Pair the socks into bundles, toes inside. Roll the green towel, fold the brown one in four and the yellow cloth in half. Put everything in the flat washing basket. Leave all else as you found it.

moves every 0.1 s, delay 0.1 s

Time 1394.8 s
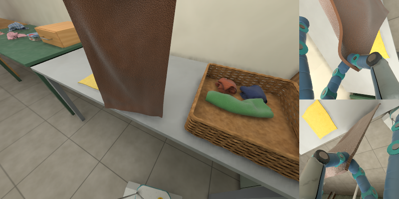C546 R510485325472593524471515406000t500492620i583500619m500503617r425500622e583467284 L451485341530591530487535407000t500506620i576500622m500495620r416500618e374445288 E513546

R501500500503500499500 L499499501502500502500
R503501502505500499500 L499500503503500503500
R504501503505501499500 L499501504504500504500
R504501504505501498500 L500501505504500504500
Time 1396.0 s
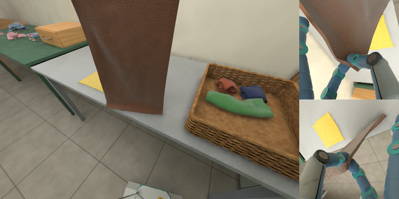C546 R513490333476590537470530409000t500491620i583500619m500503617r425500622e586469283 L452490350521590539483543411000t500506620i576500622m500495620r416500618e378447293 E513546

R503507510504501499500 L503507511502500502500
R503507511 L503507512503500501500
R504507511503500500500 L503507511503501501500
R504507512503500500500 L503507512502501502500
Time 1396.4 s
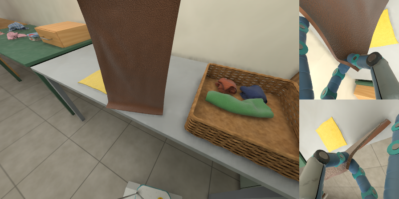C546 R515494338478588541470534411000t500491620i583500619m500503617r425500622e586471283 L453493355519589542482545413000t500506620i576500622m500495620r416500618e381449296 E513546

R504507512503501499500 L503507512502500502500
R504508512503501499500 L504508513503500501500
R504508513503500500500 L504508513503501501500
R504508513503500500500 L504508513502501502500
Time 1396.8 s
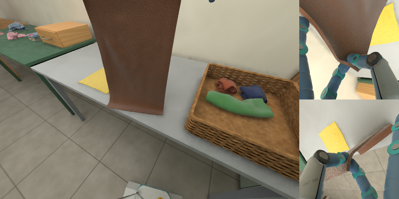C546 R517498345479587545469538413000t500492620i583500619m500502617r425500622e586473282 L455498362517587545481548415000t500506620i576500622m500495620r416500618e385452300 E513546

R504508513503500500500 L504508513502501502500
R504509514503501500500 L504509513503501501500
R504510514503501500500 L503510514503500501500
R504510513503500500500 L503510514502500501500
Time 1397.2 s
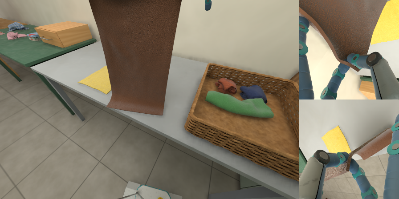C546 R518502351479585548469541414000t500492620i583500619m500502617r425500622e585475282 L457502368516586548478550416000t500506620i576500622m500495620r416500618e387454302 E513546

R505511513503500500500 L504511514502501501500
R505512514503500500500 L504512513502500500500
R504512514503500500500 L504512513503500500500e508506505
R504512514503500500500 L504512514503500500500e510506506
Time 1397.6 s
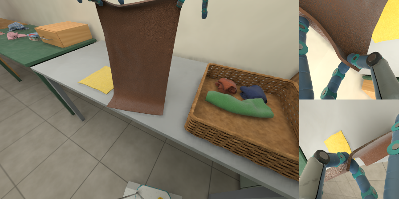C546 R520508358479583552469545416000t500492620i583500619m500502617r425500622e584478282 L459508375516585550478553418000t500506620i576500622m500495620r416500618e392458306 E513546

R505514514503500500500 L504513515e509508505
R505515514503501500500 L504515515502500500500
R504515514503500501500 L504516515503500500500
R504515515503500501500 L504516515
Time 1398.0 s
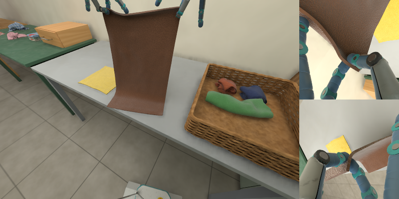C546 R522515365479580556468548418000t500492620i583500619m500502617r425500622e582482282 L460515382516583553478555420000t500506620i576500622m500495620r416500618e397463308 E513546

R505516515503500500500 L504516515502500500500
R505517515503500500500 L504516515503500500500m500527477
R505518515503501500500 L504517515503500500500
R505518515503501500500 L504518515
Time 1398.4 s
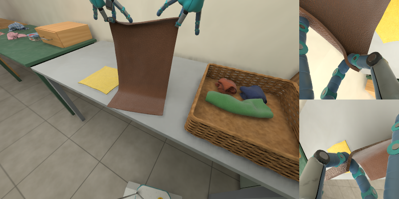C546 R524523373478578559468551420000t500492620i583500619m500502617r425500622e578485282 L463523390516581556478558422000t500506620i576500622m500495620r416500618e403469311 E513546

R505519516503500501500 L504519515502500499500
R505519516503500501500 L504519516503500499500
R505520515503500500500 L504520516
R505518515503500500500 L504519515502500500500
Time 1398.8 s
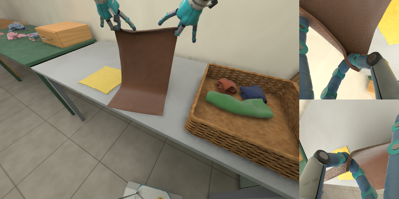C546 R526532380477575562467554422000t500492620i583500619m500502617r425500622e570488282 L464532397517580558479560423000t500506620i576500622m500495620r416500618e410475312 E513546

R503511509 L503510509
L500502502
hold
hold
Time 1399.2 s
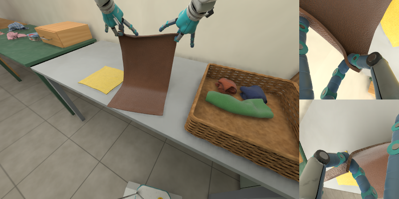C546 R527537384477574563467555423000t500492620i583500619m500502617r425500622e565488282 L466536401517579559479561424000t500506620i576500622m500495620r416500618e414478313 E513546

hold
hold
hold
hold
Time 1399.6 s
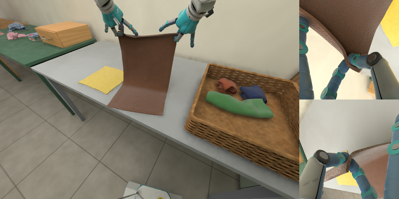C546 R527536384477574563467555424000t500492620i583500619m500502617r425500622e565488282 L465536400517579559479561424000t500506620i576500622m500495620r416500618e413478313 E513546

L500498499
hold
hold
hold
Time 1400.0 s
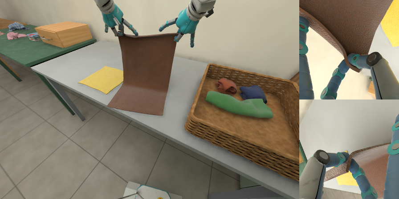C546 R527536384477574563467555424000t500492620i583500619m500502617r425500622e565488282 L466536401517579559479561424000t500506620i576500622m500495620r416500618e413478313 E513546

hold
hold
hold
hold
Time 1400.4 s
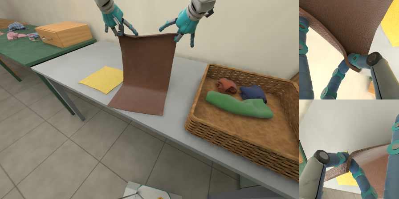C546 R527536384477574563467555424000t500492620i583500619m500502617r425500622e565488282 L466536401517579559479561424000t500506620i576500622m500495620r416500618e414478313 E513546

hold
hold
hold
hold
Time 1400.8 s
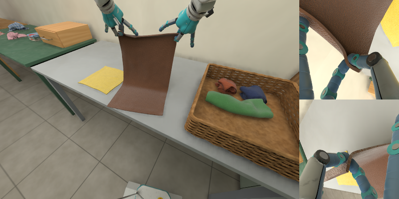C546 R527536384477574563467555424000t500492620i583500619m500502617r425500622e565488282 L466536401517579559479561424000t500506620i576500622m500495620r416500618e413478313 E513546

R500498499
Re501502500 Le500498501
R500497499e503504501 L499497499e499500501
Re505506501 Le498503501
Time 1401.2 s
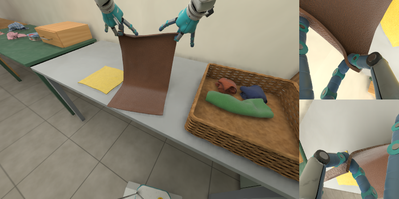C546 R527536384477574563467555424000t500492620i583500619m500502617r425500622e565487283 L465536401517579559479561424000t500506620i576500622m500495620r416500618e414477313 E513546

Re506508502 L500497499e498505501
Re507510502 Le498507501
Re506511502 Le497509500
Re506510502 Le497509500
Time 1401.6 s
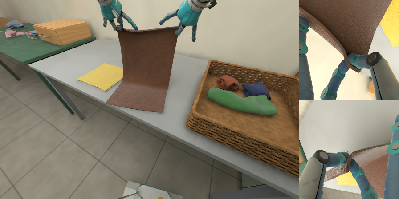C546 R527530384477574563467555423000t500492620i583500619m500502617r425500622e568484283 L465529400517579559479561424000t500506620i576500622m500495620r416500618e412473313 E513546

R500497499e505510502 Le498509500
Re504510502 Le498509500
Re504510502 Le498508500
Re504510502 Le499509500
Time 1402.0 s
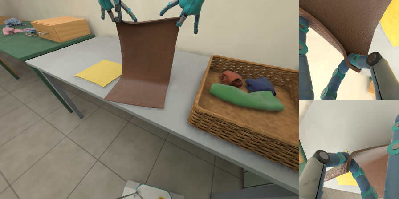C546 R527521384478574563467555424000t500492620i583500619m500502617r425500622e570481284 L466521401517579559479561424000t500506620i576500622m500495620r416500618e411469313 E513546

R500498499e503510502 L500499499e499510500
Re503509502 Le499508500
R500499499
Re501504501 Le500504500
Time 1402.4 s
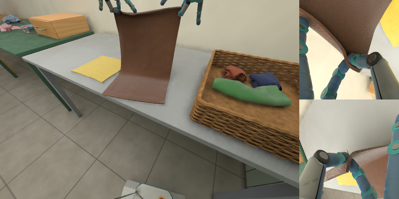C546 R527514384477574563467555423000t500492620i583500619m500502617r425500622e571478285 L466514400517579559479561424000t500506620i576500622m500495620r416500618e410465313 E513546

hold
hold
hold
hold
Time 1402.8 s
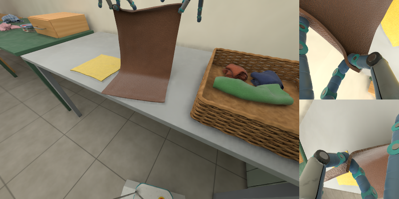C546 R527513384477574563467555424000t500492620i583500619m500502617r425500622e572477285 L466512401517579559479561424000t500506620i576500622m500495620r416500618e410465313 E513546

hold
hold
hold
R497507499 L496507497501499500500
